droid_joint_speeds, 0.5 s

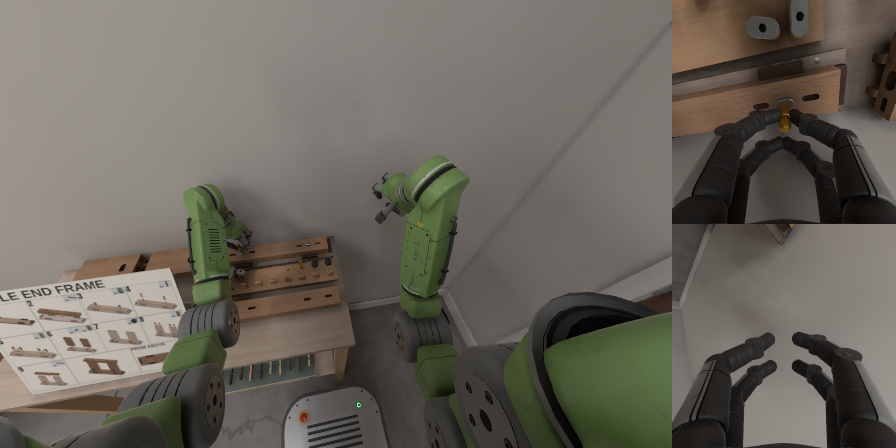R joints 5 -9 61 105 121 147 78, 540 -236 1176, 70 -6 -71, 58 63 52, 18, tips 18 -17 146, 18 17 146, -18 17 147, -18 -17 147. L joints 6 26 20 70 134 135 22, 636 237 941, 18 -5 -98, 23 97 0, 5, tips 18 11 146, 18 -10 146, -18 -6 145, -18 4 145. Torso joints 742. Base. Camera 111 -13 1586, 65 -11 -75, -17 -98 0

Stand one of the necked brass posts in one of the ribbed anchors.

[0.00, 0.00, 0.00, 0.00, 0.00, 0.00, 0.00, 0.85, 0.000, 0.000, 0.000, 0.000, 0.000, 0.000, 0.000, 0.000, 0.000, 0.000, 0.000, 0.000, 0.06, 0.05, 0.27, -0.49, 0.02, 0.26, -2.28, 1.00, 0.000, 0.000, 0.000, 0.000, 0.000, 0.000, 0.000, 0.000, 0.000, 0.000, 0.000, 0.000, 0.000, 0.000, 0.000, 0.000]
